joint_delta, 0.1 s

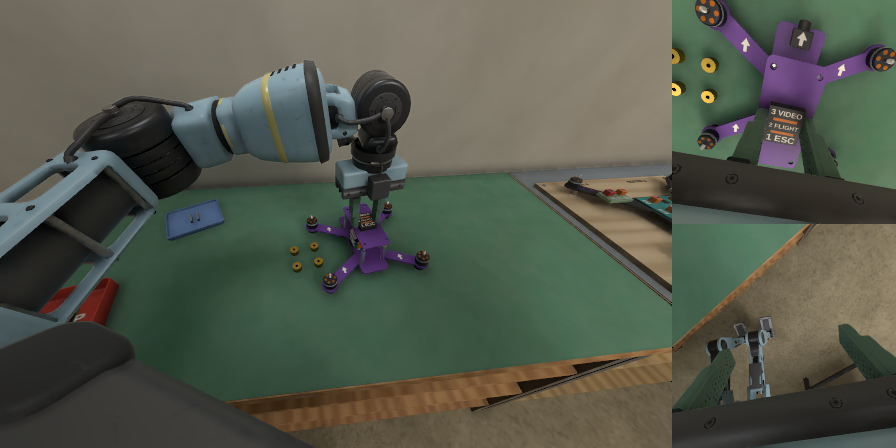R joints 26 121 30 122 128 -90 42, 366 -339 205, 0 0 -100, 0 -100 0, 110. L joints 129 21 -86 86 -83 97 -79, 549 80 85, -1 -1 -100, 58 -81 0, 34. Torso joints 330. Base. Head 19 44. Camera 217 27 385, 68 24 -69, 33 -95 0

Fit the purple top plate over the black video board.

L498500499501499499500498 B500500500
